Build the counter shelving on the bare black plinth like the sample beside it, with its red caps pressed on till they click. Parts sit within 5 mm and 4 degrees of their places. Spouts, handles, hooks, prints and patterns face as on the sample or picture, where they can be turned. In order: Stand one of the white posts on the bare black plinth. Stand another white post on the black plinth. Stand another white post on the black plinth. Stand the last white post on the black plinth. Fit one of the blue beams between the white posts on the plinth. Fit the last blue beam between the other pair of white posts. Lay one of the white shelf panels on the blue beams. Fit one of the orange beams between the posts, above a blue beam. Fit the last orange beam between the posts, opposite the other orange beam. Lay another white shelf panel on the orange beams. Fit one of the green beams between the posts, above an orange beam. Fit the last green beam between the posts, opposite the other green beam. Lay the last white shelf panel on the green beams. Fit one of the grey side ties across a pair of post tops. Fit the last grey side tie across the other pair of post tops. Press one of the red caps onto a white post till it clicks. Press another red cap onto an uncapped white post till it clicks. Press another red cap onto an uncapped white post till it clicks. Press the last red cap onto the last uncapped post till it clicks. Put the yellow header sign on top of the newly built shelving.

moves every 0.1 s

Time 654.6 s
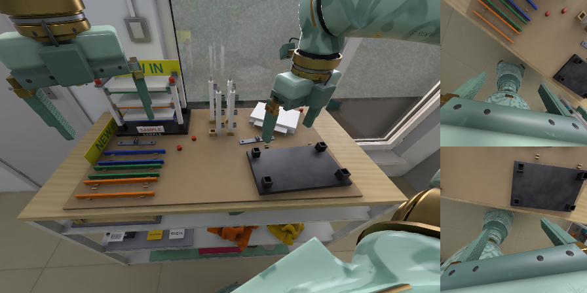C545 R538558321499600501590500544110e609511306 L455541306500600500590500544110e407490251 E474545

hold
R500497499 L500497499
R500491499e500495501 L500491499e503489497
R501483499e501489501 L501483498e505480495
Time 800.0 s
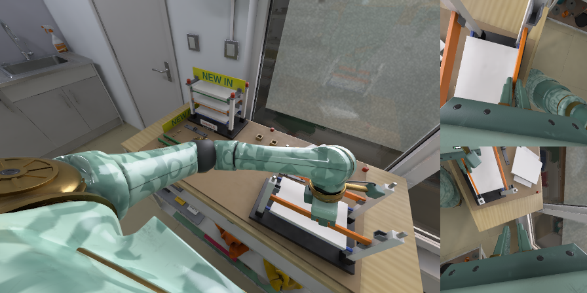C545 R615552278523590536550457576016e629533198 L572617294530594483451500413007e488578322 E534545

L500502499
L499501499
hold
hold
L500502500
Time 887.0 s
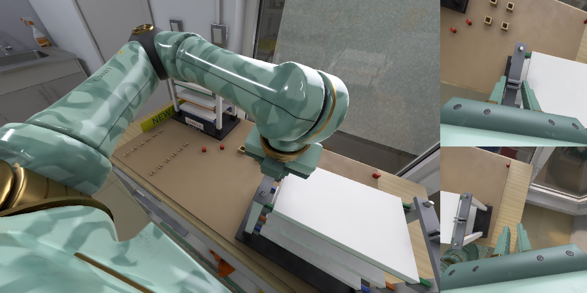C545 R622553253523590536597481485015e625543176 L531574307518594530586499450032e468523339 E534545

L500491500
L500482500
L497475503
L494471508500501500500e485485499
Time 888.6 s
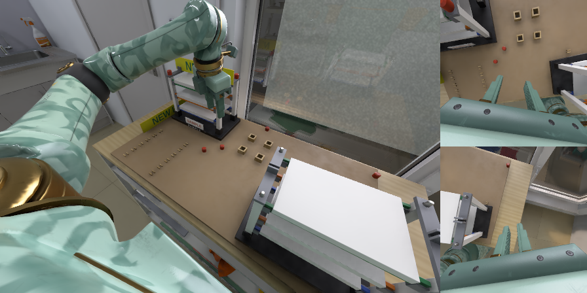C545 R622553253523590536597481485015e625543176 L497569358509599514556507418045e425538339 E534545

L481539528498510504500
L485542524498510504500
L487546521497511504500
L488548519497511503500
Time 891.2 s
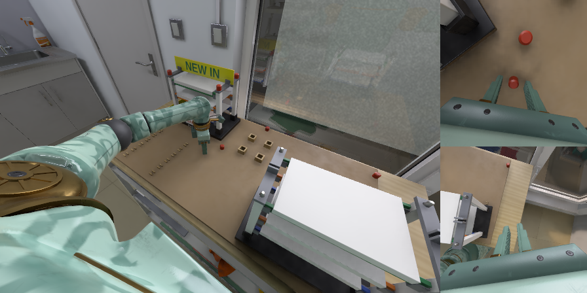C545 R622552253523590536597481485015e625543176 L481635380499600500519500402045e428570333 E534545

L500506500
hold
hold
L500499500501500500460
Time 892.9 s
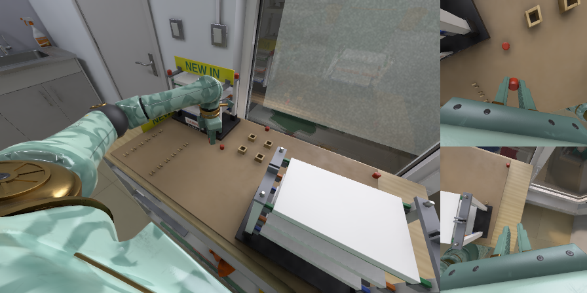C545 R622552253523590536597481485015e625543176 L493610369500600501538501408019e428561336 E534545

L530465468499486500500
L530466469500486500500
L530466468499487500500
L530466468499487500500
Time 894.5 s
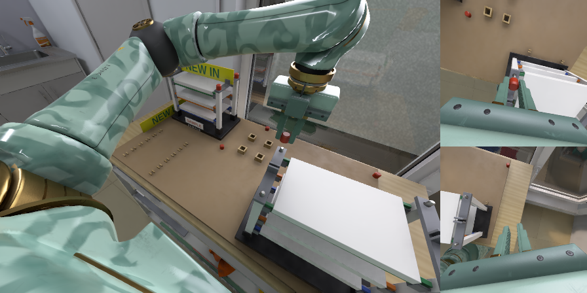C545 R622552253523590536597481485015e625543176 L539564322500600500587500450019e469521338 E534545

L501509498e501511502
L500508499
hold
hold
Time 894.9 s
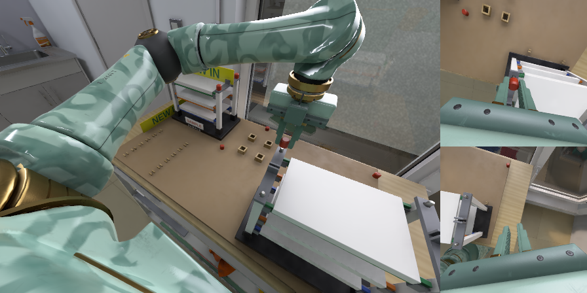C545 R622552253523590536597481485015e625543176 L539567322500600500587500450019e470524339 E534545

hold
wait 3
L500503500
L500505500499500500500
L499506500
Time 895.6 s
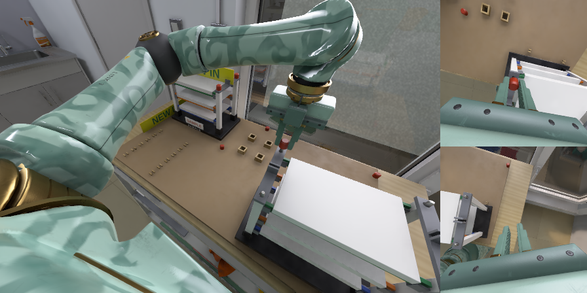C545 R622552253523590536597481485015e625543176 L539569322500600499587500450019e470525339 E534545

L499505500
L500505499
L500504499
L500504499
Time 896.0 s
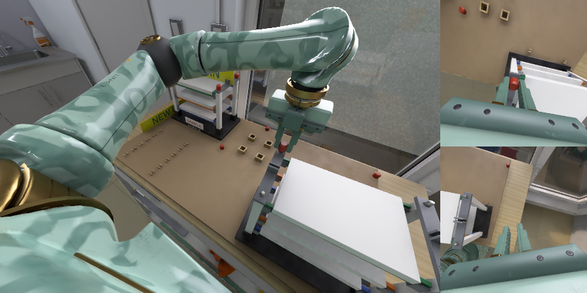C545 R622552253523590536597481485015e625543176 L539571322500600499587500450019e470527339 E534545

L499503500
L499502500
hold
hold
L500502500
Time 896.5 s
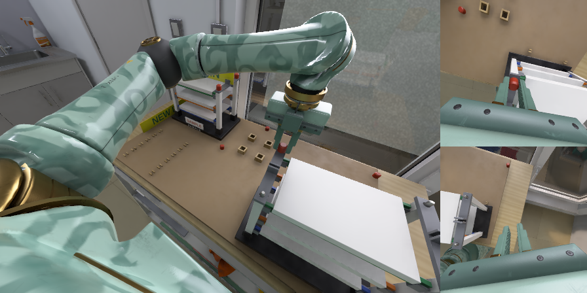C545 R622552253523590536597481485015e625543176 L539572322500600499587500450019e470527340 E534545

L500504500
L500505499
L500507499
L499509500
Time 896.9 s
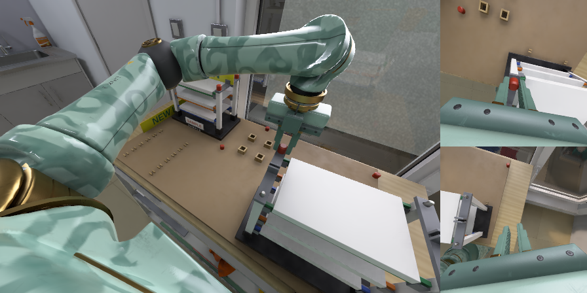C545 R622552253523590536597481485015e626543176 L539573322500600500587499450019e470528340 E534545

L499512500
L500513500
L500515501
hold
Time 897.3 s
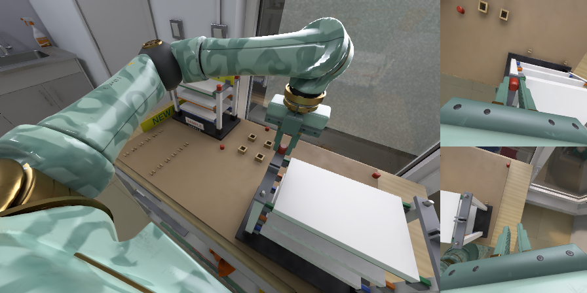C545 R622552254523590536597481485015e626543176 L540574322501600500587499450020e470529340 E534545

hold
hold
L499508500
L499502500
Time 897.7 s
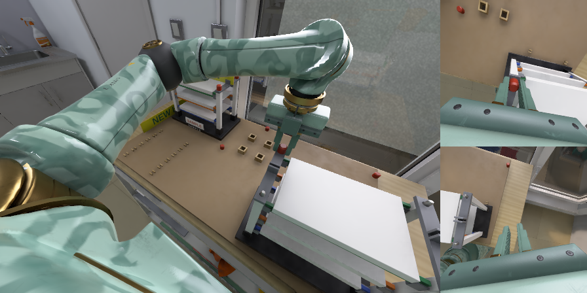C545 R622552253523590536597481485015e626543176 L540574322501600500587499450019e470529340 E534545

L499500500
L499498500
hold
hold
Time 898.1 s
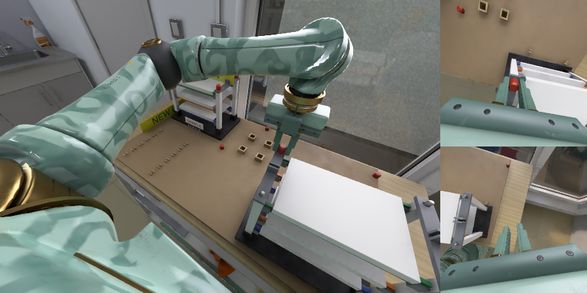C545 R622552253523590536597481485015e625543176 L539574322500600499587499450019e469528340 E534545

L500498500500500500520
hold
hold
hold
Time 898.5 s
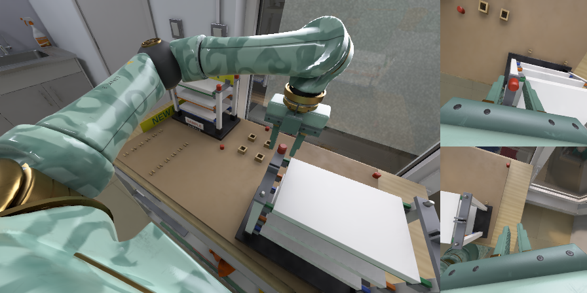C545 R622552253523590536597481485015e625543176 L539573322500600499587499450039e470528340 E534545

L499495499
L499487499
L500479502e501489498
L501474507500499500500
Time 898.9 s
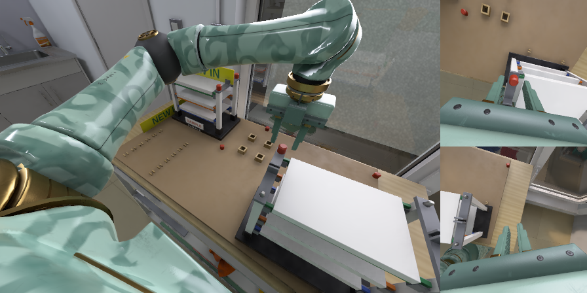C545 R622552253523590536597481485015e625543176 L539567323500600499587499450039e470525339 E534545

L502483517500493500500
L504500531500486500500
L505514541500480500500
L504524545500478500500
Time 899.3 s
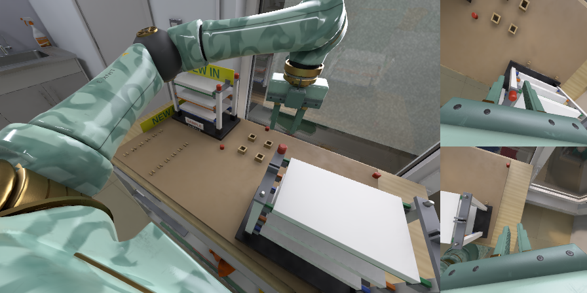C545 R622552253523590536597481485015e625543176 L541568337500600499596500472039e470524339 E534545

L501530544501477500505
L497532543501476500500e497523503
L491532541501476500500
L486534540501477500500
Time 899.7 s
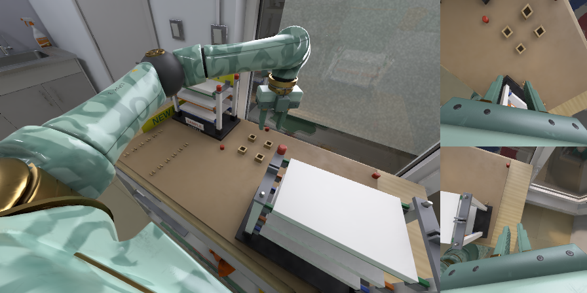C545 R622553254523590536597481485015e625543176 L539583356499600499600501507044e469533340 E534545

L483535537501477499500
L479534536501476499500
L475533533501477500500
L471533531501477500500
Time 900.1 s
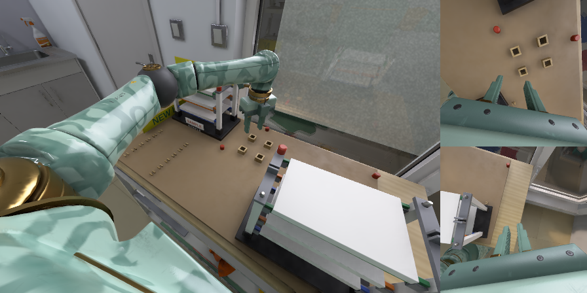C545 R622553254523590536597481485015e625543175 L529598371500600500591501541044e464540342 E534545

L467533527500476500500
L463532523500476500500
L462530519501477500500
L462530517501478500500
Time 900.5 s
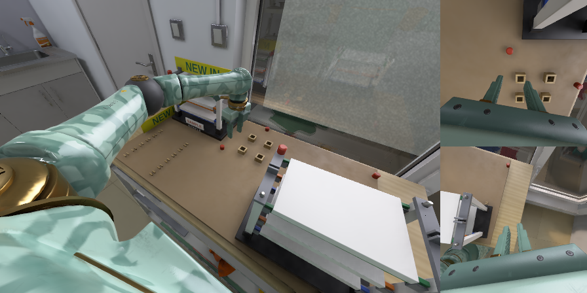C545 R622553254523590536597481485015e625543175 L513612381499600500571500571044e454547342 E534545

L468527513500482500500
L475525509500486500500
L485520505500491500500
L491516503
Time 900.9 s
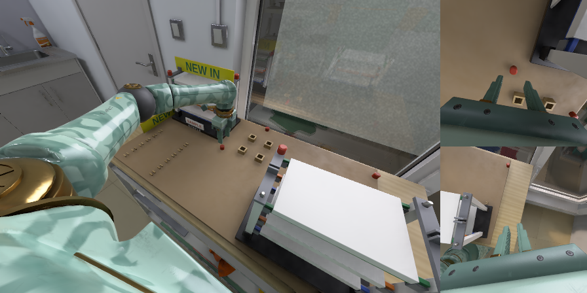C545 R622553254523590536597481485015e625543175 L503622384499600500556501583044e447551342 E534545

L495512502501499500500
L497510501
L498507500
hold
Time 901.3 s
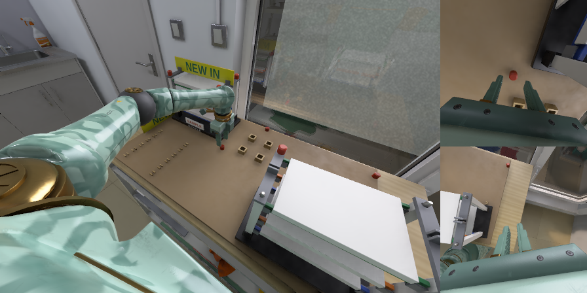C545 R622553254523590536597481485015e625543175 L502626385499600500556500583044e447554341 E534545

hold
hold
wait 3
L500507500
L500514500
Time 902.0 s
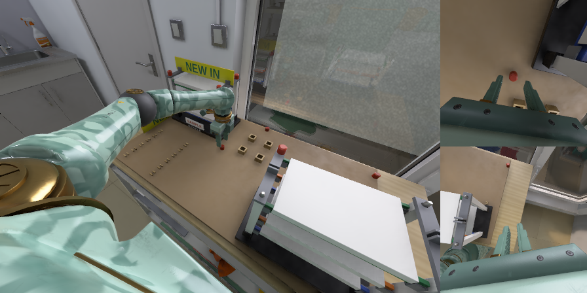C545 R622553254523590536597481485015e625543176 L502629385499600500556500583044e447554341 E534545

L500517500
L500516499
L500514499
L500511500
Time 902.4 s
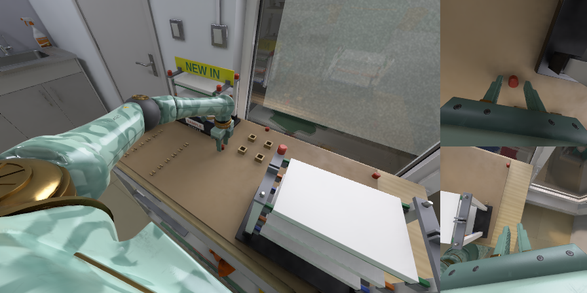C545 R622553254523590536597481485015e625543175 L502635385499600500556500583044e449558340 E534545

L500506500
hold
hold
L499499500500500500460
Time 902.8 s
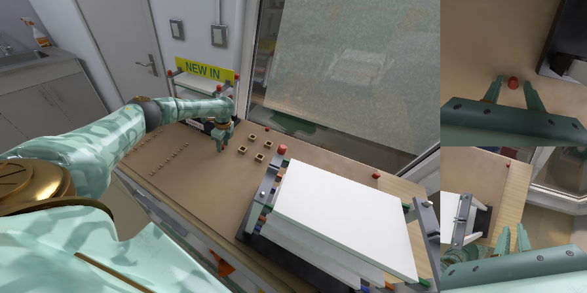C545 R622553254523590536597481485015e625543175 L502636385499600500556500583040e450559340 E534545

L499500500500500500460
L500500500500500500476
L500500499
hold
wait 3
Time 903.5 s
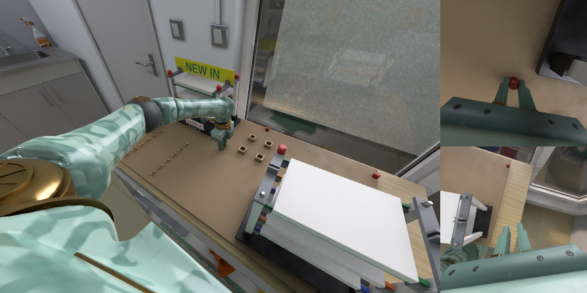C545 R622553254523590536597481485015e625543175 L502636385499600500556500583019e450559340 E534545

L500491500
L500482499
L500472497500502500500
L500464494500505500500
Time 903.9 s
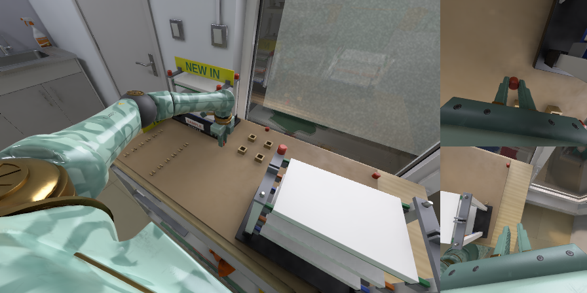C545 R622553254523590536597481485015e625543175 L502627384499600501558500581019e447555341 E534545

L501456490499511500500
L503452485499516500500
L504450481500518500500
L504449479500518500500
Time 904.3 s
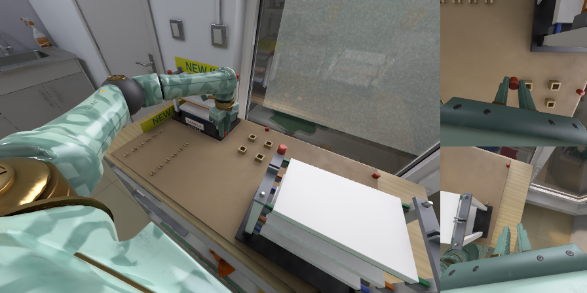C545 R622553254523590536597481485015e625543175 L504606377500600501575499566019e441546342 E534545

L503449478499518501500
L504451477499518501500
L505450477499519500500
L505450476499519500500
